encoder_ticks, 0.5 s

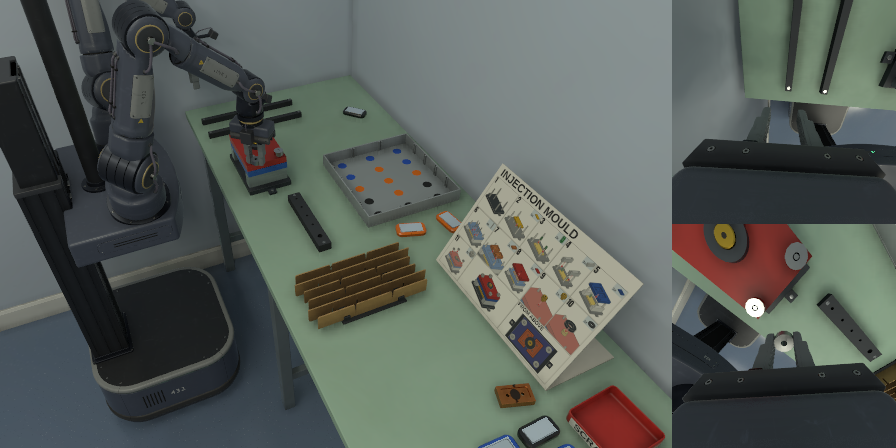R joints -45 25 -36 116 -7 48 -32, 384 -151 144, 0 0 -100, 74 -67 0, 25. L joints 17 4 2 120 -25 53 0, 332 328 156, 0 0 -100, 1 -100 0, 37. Torso joints 503. Base. Camera 66 -1402 1058, 30 68 -67, 91 -41 0
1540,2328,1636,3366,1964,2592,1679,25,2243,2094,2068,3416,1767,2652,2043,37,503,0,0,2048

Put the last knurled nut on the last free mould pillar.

1598,2388,1831,3241,1924,2670,1188,0,2243,2092,2068,3415,1768,2654,2042,37,502,0,0,2048
